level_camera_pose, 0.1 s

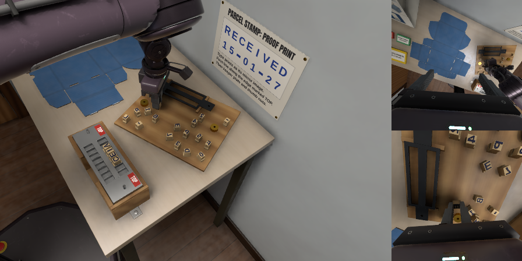R -67 604 563, 0 100 0, -23 0 -97, 15. L -226 239 748, 0 100 0, 82 0 -57, 110. Base. Camera 635, 7 79 61, 100 -8 0
R483651391500600500477500403015 L444560437500600500582500443110 B500500500

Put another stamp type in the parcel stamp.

R483646391500600500477500403000
